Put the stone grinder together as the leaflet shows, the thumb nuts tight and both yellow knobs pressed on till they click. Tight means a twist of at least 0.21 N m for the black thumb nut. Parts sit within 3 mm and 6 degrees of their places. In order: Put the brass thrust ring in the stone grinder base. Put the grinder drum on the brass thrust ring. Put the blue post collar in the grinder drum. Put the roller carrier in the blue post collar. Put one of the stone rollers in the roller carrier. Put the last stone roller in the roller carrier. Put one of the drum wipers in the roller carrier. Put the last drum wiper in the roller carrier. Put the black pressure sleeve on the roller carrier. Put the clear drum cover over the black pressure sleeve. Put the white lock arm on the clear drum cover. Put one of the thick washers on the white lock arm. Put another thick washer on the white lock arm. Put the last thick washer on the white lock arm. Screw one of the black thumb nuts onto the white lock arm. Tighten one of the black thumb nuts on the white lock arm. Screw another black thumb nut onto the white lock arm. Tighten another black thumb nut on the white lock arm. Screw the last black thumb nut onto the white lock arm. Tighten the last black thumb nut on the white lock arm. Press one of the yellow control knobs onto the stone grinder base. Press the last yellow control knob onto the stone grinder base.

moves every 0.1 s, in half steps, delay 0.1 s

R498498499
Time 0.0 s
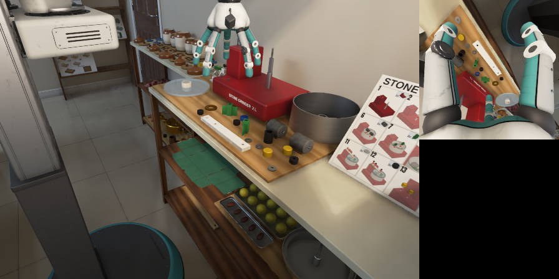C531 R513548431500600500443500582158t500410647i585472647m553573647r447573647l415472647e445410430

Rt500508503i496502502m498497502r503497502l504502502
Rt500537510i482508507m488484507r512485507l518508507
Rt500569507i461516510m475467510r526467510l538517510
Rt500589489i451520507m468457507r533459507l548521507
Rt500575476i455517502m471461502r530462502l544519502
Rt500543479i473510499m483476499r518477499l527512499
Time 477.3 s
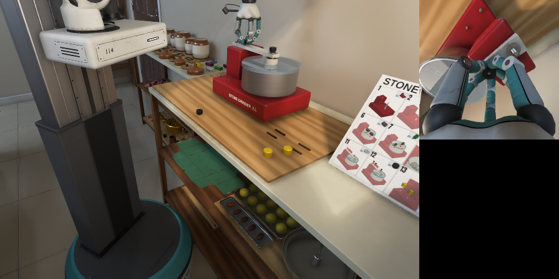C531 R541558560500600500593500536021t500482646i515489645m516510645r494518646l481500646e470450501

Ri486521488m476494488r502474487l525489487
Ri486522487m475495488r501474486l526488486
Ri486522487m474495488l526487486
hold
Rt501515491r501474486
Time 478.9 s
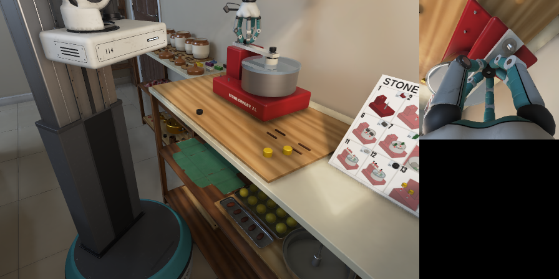C531 R541557560500600500596500528026t500479646i518490646m517513645r489518646l478498646e470449501

Ri509500500m501509501l494494500
Ri507500501r496503501l496495501
Rl499497501
Ri501501501m500502501
hold
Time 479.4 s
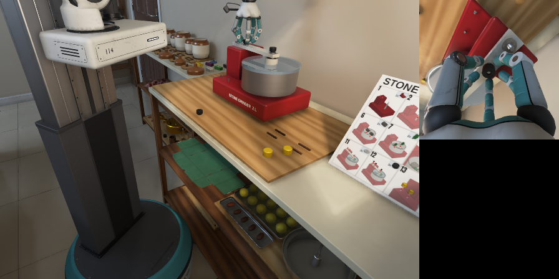C531 R541557560500600500596500528042t500471646i528491647m517523646r483523647l472491647e470450501

hold
hold
hold
R498500499
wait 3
R495476495
R490456493502496499500
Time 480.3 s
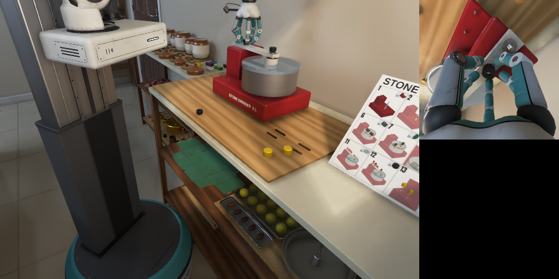C531 R540557560500600500596500528042t500471646i528491647m518523647r483523647l472491647e470450501

R477450486502488499500
R464460477500482500500
R461482472498480501500
R462504469498478501500
R459526464500472500500
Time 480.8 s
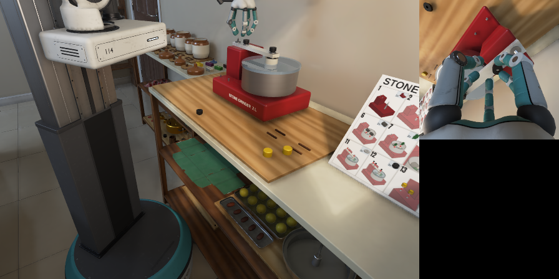C531 R533549555500600500591500541042t500471646i528491647m517523647r483523647l472491647e464441496

R454538455500466500500
R452546447500464500500
R454550447500462500500
R454552447500462500500
R454554448500462500500
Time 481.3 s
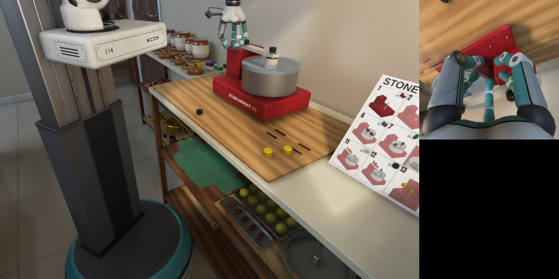C531 R522561543500600501573499568042t500471646i528491647m517523647r483523647l472491647e459435492

R454554448500462500500
R454556447498462501500
R456556446498462501500
R456556448500462500500
R456558448500464500500
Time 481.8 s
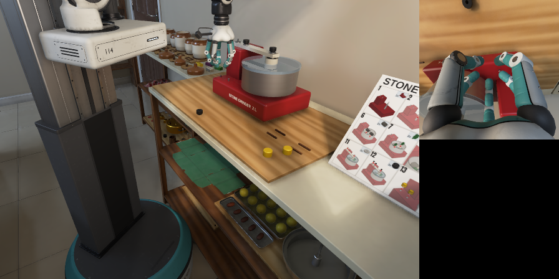C531 R510576529500600500544500590042t500471646i528491647m517523647r483523647l472491647e459434490

R454558447499464498500
R456558448499462498500
R456556448500462500500
R456558448500464500500
R459556449500464500500
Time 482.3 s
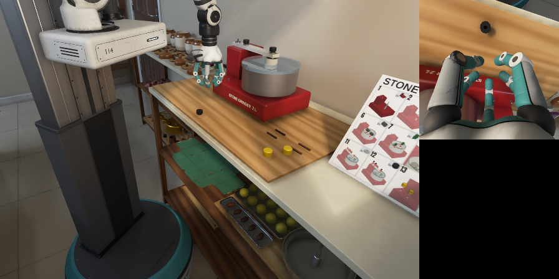C531 R499593515500600500511500599042t500471646i528491647m517523647r483523647l472491647e463437490

R462548455500468500500
R469538463500474500500
R478528473500482500500
R485518483500490500500
hold
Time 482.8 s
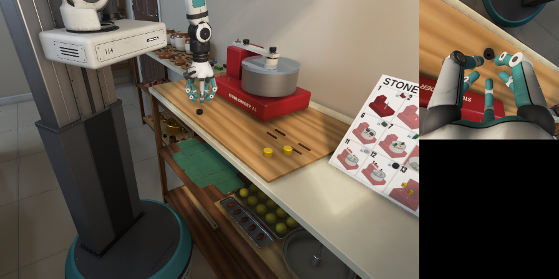C531 R491604505500600501487499599042t500471646i528491647m517523647r483523647l472491647e469442491

R495500497500498500500
R498498499
hold
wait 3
R497518490
R496538485498502499500
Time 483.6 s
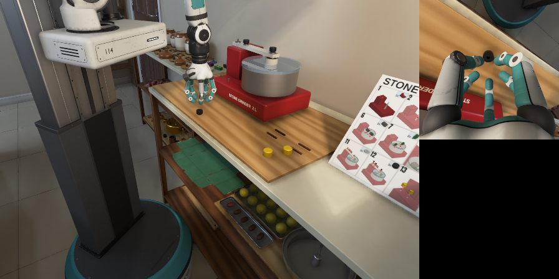C531 R491604505500600500485500599042t500471646i528491647m517523647r483523647l472491647e470443491

R494548487
R496544495500500500500
R497534497
R497524497
hold
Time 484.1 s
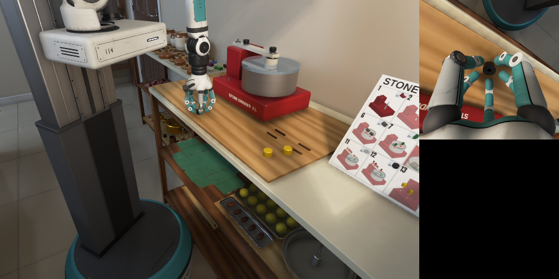C531 R490615503500600499486501599042t500471646i528491647m517523647r483523647l472491647e477452494

hold
R500498500
hold
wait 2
Rt500502501i496501500m497497500r502497500l504501500
Rt500506501i493502500m495495500r504494500l507502500
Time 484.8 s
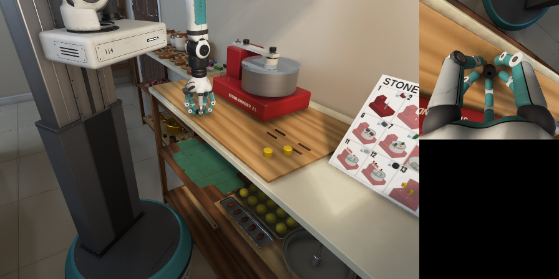C531 R490617502500600500486500599042t500471646i528491647m517523647r483523647l472491647e478453495

Rt500509501i490503500m494492500r506492500l510503500
Rt500511500i494502500m497496500r503495500l506502500
Rt500506499i494502499m497495499r504495499l506502499
Rt500503498i495502498m497496498r503496498l505502498
Rt500508495i486504493m492488493r508488493l513504493
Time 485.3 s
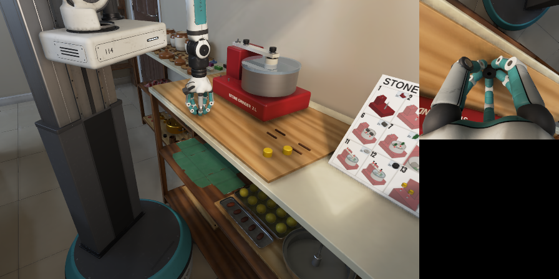C531 R490617502500600500486500599025t500480647i519494647m512517647r488517647l481494647e478453495

Rt500514491i479507487m487482487r513482487l521506487
Rt500516491i477507485m486481486r514481486l522507486
Ri478508486m487482487
Rt500515492l522506487
hold
Rm488482487l522505487
R498490499
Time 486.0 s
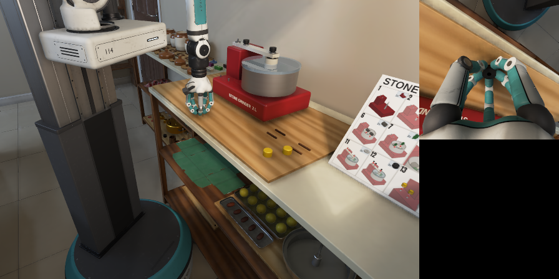C531 R490617502500600500486500599022t500481646i518494646m511516646r489515646l482495646e478453495

R498476499
R498464499
R498460499
R498464499
R499474498
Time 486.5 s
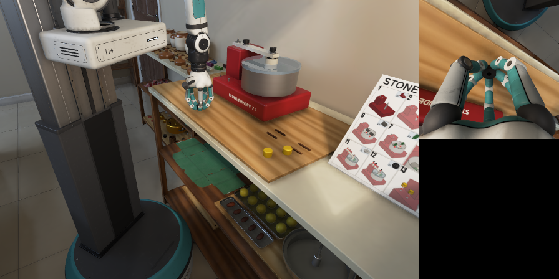C531 R490611502500600500486500599021t500481646i518494646m511516646r489515646l482495646e474448493

R499484498
hold
hold
hold
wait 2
R506484515500488500500
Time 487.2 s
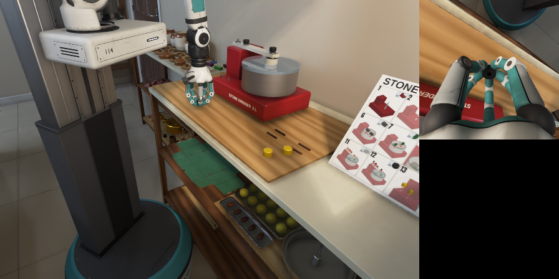C531 R490607502500600500486500599021t500481646i518494646m511516646r489515646l482495646e472445491

R516468533500474500500
R525450551500460500500
R531438564500448500500
R535430573500442500500t500514492i479509486m489481487r513482486l522504486
R538430575500440500500
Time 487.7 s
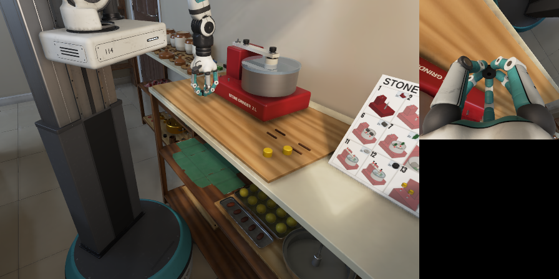C531 R495597513500600499459501591021t500481646i518494646m511516646r489515646l482495646e465439492

R540430576501440502500
R540430574501440502500
R538428577502440499500
R538430575502440499500
R540430576500440500500
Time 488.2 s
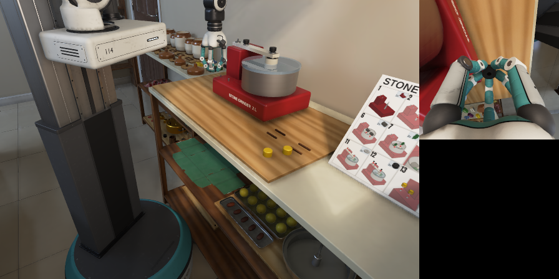C531 R506579534500600500416500555021t500481646i518494646m511515646r489515646l482494646e458435493

R542432575500438500500
R542432575502438501500
R541434573502440501500
R541436573500440500500
R540442570500442500500
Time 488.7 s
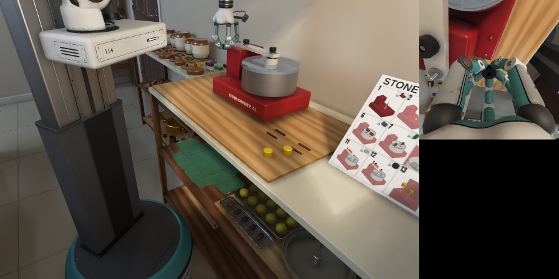C531 R517560554499600500400499501021t500481646i518494646m511515646r489515646l482494646e458437497

R537454558502450499500
R534468547502460499500
R534486534502466499500
R535500528500472500500
R530508519500478500500
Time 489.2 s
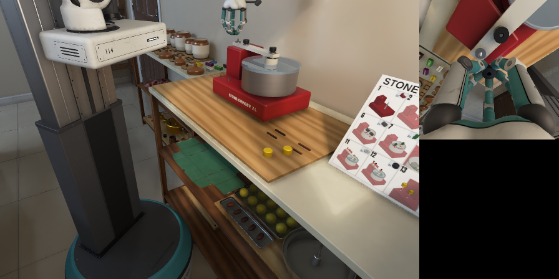C531 R528550570499600500409499458021t500481646i518494646m511515646r489515646l482494646e462445503

R520510511502482499500
R509506504501490498500
hold
Rm489481487r513483487l521505487
hold
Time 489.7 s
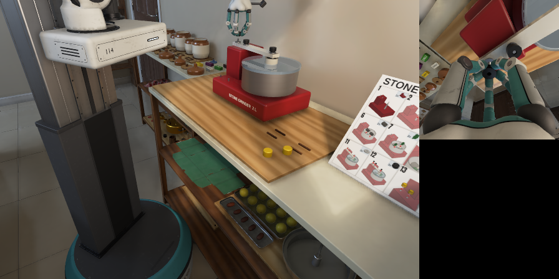C531 R533552573500600500416500446021t500481646i518494646m511515646r489515646l482494646e466450506

hold
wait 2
R498506499
R498514499
R498518499
R498516499
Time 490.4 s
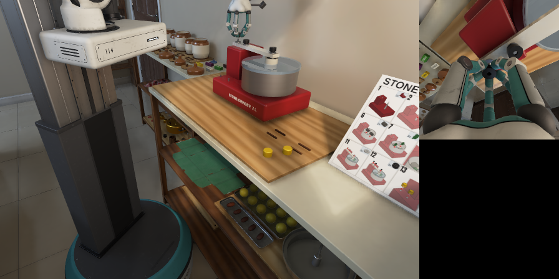C531 R533554573500600500416500446021t500481646i518494647m511515646r489515646l482494646e466451506

R497516497
R498514499
hold
R499504498
hold
